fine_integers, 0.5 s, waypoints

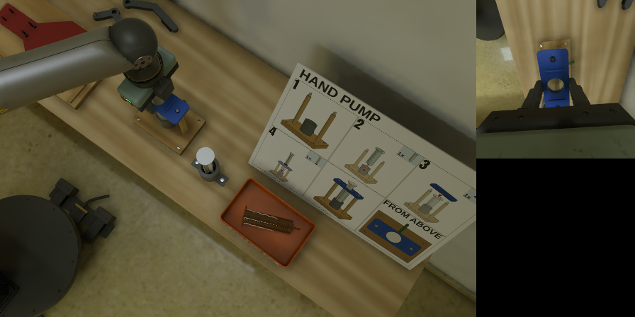R 577 -306 161, 0 -1 -100, 100 0 0, 47. Camera 399 -632 1027, 19 14 -97, 59 -81 0
57681,-30640,16135,22120,22222,-30,4676

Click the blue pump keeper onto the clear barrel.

57691,-30646,16040,22160,22261,-45,3689
